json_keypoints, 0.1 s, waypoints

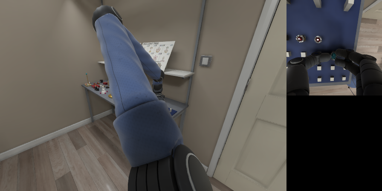R 191 -893 772, -13 -2 -99, -89 45 10, 12, tips 0 -22 158, 15 13 160, -15 12 161. Base. Head -72 22. Camera 81 -96 1283, 28 -88 -39, -95 -31 0
{"arm": {"points": [206.1, -890.8, 890.8, 205.4, -900.2, 770.1, 176.8, -885.8, 773.5], "thumb": [0.0, -22.1, 158.5], "index": [15.2, 12.8, 160.4], "middle": [-15.2, 12.4, 160.6]}, "base": [0.0, 0.0, 0.000], "head": [-1.259, 0.390]}

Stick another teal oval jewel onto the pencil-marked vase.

{"arm": {"points": [206.3, -890.6, 890.7, 200.6, -897.7, 770.7, 182.8, -888.8, 772.7], "thumb": [0.0, -16.1, 156.8], "index": [15.2, 9.9, 158.3], "middle": [-15.2, 8.5, 158.5]}, "head": [-1.243, 0.394]}
